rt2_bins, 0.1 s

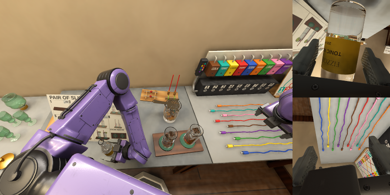R 488 -377 1115, 33 -38 -86, 76 65 0, 94. L 208 278 892, -13 90 -42, -99 -15 0, 76. Base. Head 20 51. Camera 122 26 1537, 59 22 -78, 34 -94 0

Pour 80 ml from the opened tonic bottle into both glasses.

0 128 128 128 128 128 128 0 128 128 128 128 128 128 158 128 128 128 128 128
